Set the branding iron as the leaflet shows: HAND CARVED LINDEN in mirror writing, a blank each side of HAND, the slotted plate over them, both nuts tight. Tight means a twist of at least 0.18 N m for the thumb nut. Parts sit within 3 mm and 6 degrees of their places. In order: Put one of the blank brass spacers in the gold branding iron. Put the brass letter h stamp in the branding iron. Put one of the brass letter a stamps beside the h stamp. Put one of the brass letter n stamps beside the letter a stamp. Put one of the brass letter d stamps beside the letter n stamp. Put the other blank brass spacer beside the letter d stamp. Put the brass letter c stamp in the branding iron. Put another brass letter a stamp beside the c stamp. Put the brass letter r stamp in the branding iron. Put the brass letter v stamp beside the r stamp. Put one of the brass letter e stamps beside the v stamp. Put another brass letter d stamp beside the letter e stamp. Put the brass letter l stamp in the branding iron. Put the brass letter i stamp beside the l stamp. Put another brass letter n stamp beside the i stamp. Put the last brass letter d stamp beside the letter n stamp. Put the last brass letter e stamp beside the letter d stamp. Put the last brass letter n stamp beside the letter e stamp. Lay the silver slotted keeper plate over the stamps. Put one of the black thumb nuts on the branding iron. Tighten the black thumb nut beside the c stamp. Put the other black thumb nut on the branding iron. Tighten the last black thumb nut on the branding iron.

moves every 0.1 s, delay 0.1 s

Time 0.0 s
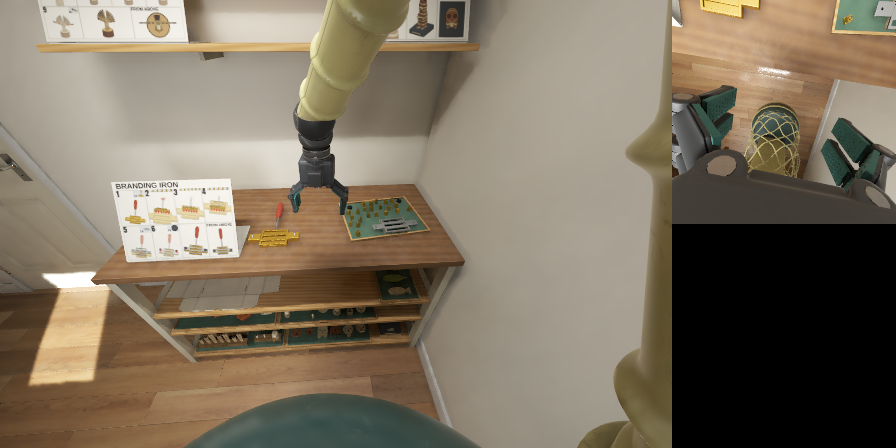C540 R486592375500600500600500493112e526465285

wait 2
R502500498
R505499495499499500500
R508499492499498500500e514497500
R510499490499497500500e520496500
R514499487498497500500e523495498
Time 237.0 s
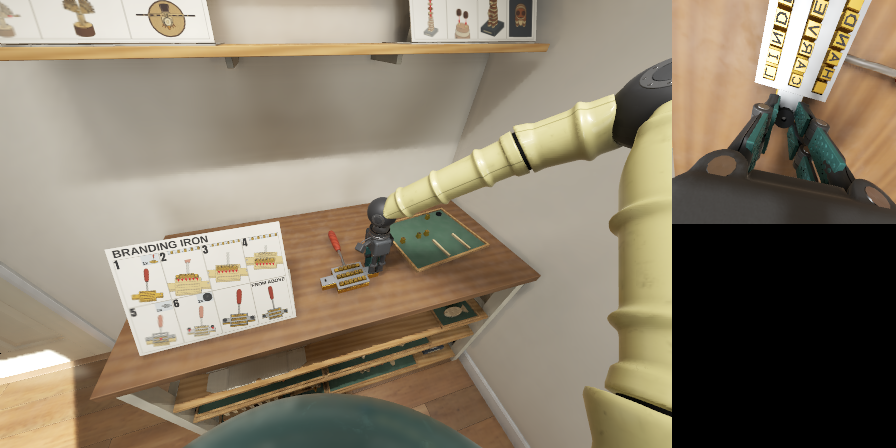C540 R530655379499600500481500598022e608518331

R500501500500555500500
R500501500500556500500e471479499
R500501500500556500500
R500501500500556500500e466479498
R500501500500556500500
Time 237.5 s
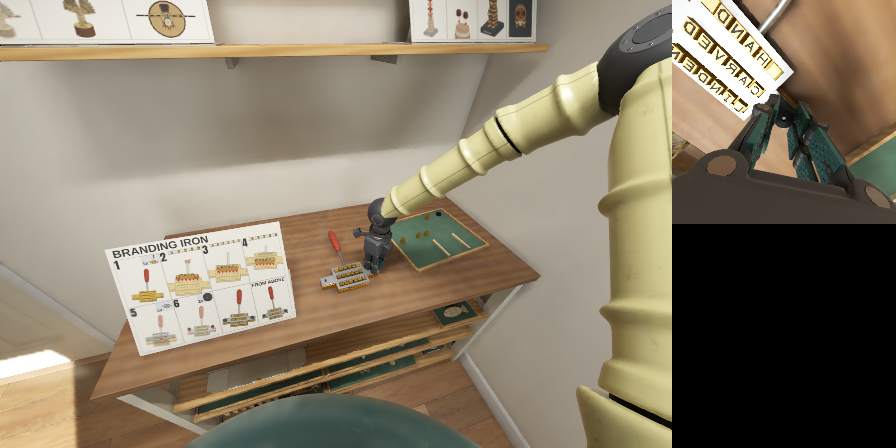C540 R530655379499600501575500566022e594507331

R500501501500556500500
R499501501499556500500e460483497
R499501501499556500500
R500500500500556500500e459486496
R500500500500555500500
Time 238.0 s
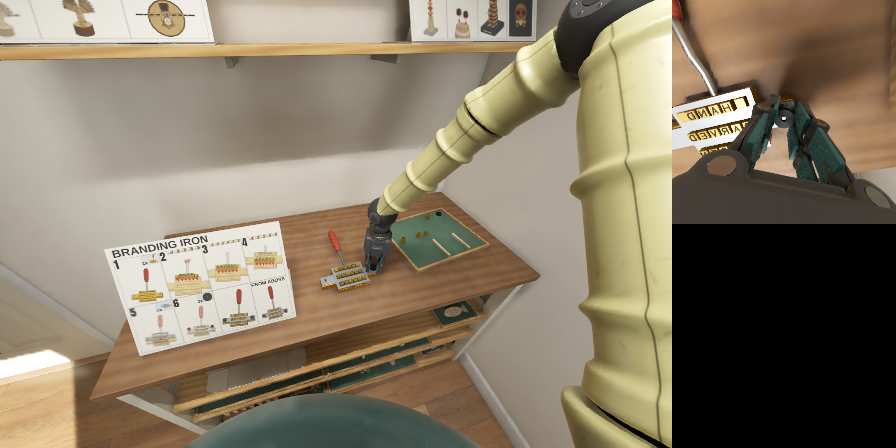C540 R530655379499600500594501467022e573497329

R499500500500555500500
R499500501500556500500e459492496
R499500501500556500500
R499500501500555500500e463496495
R499500501500545499515
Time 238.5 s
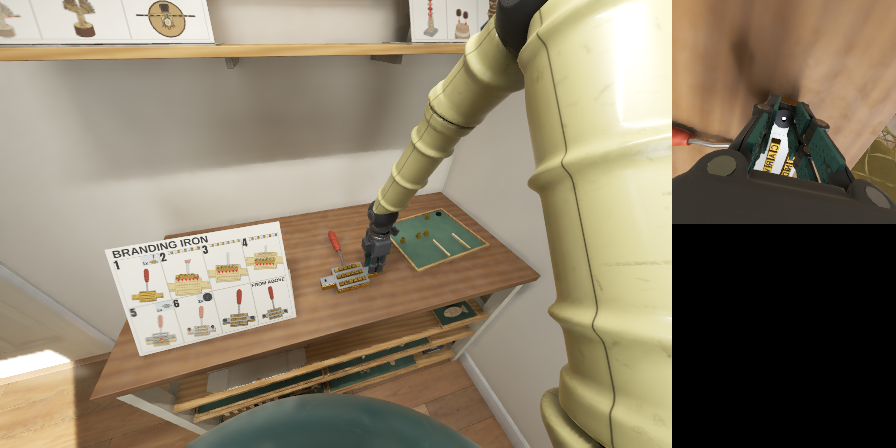C540 R530656379499600500518501402022e553492326

R499500501500523499509
R499500500500506500500
hold
R501500499500488500500
R500500500500466500500e523502504
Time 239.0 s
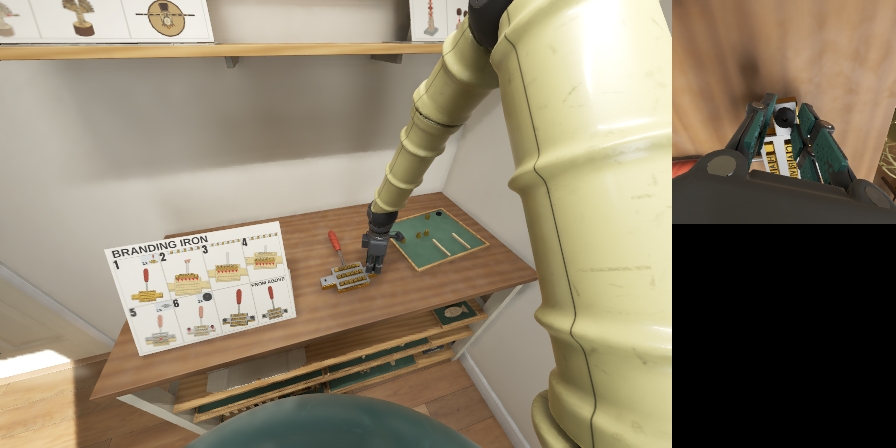C540 R530655379500600501489501401031e544491325

R499500500500449500500e535504506
R501501500500443500500
R500500500500442499500e539508505
R499500500500443499500
R499500500500443500500
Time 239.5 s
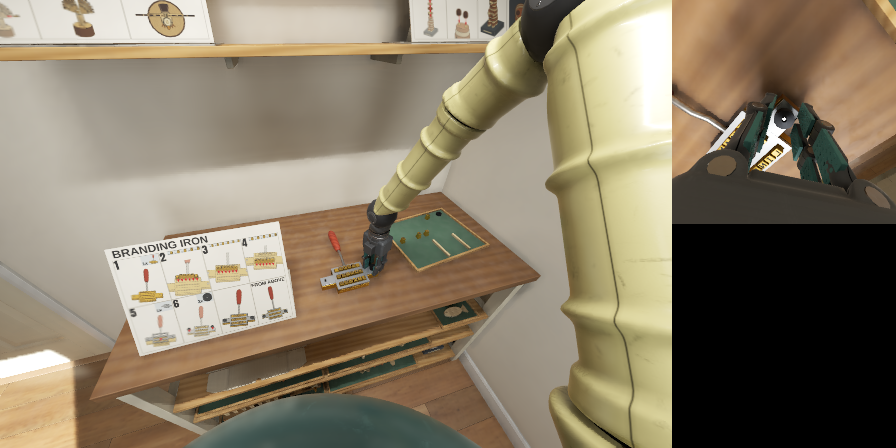C540 R530656379500600500576500435031e561493328

R500500500500442500500e544514505
R501500500500443500500
R500501499500443500500
R500500499500443500500e541521503
R500500499500443500500
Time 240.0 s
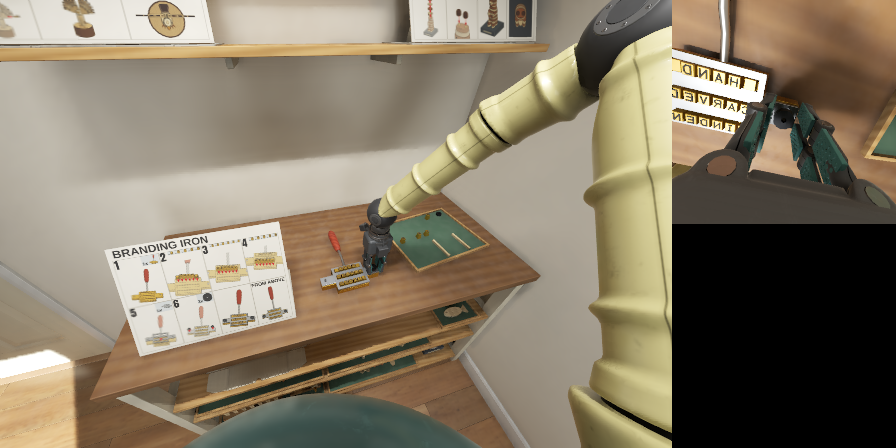C540 R530656379500600500593500537031e583501330

R500500500500443500500e537524502
R500500500500444500500
R500500500500445500500e529522502
R499500500500445500500
R499501500500445500500e522521502
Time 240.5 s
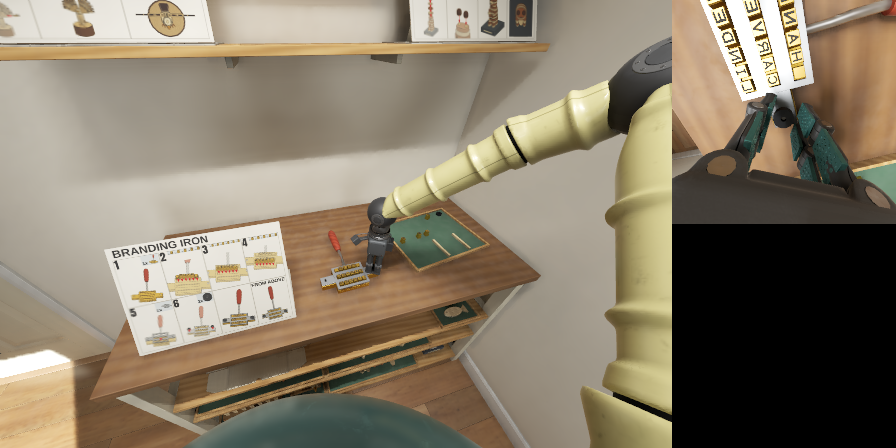C540 R530656379500600500514500599031e602514331

R500501500501446500500
R500500500501447500500e519518500
R499499499500447500500
R500501499500448499500e515517501
R500501500500448499500
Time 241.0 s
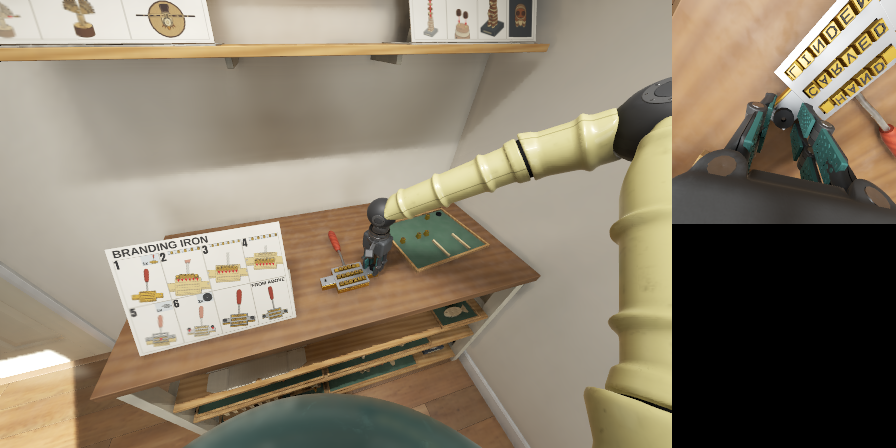C540 R530656379500600500423500564031e612523332

R499500500500448500500e512515500
R499499500500447500500
R500500499500447500500e511514499
R500500500500447500500
R500500500500448500500e510513500
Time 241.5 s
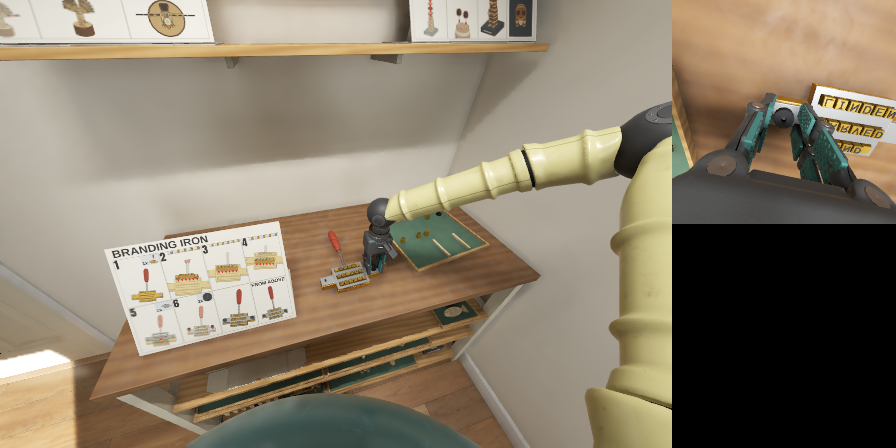C540 R530655379500600501404500471031e619531332

R500500500500454500481
R500500500500474500500
hold
hold
hold
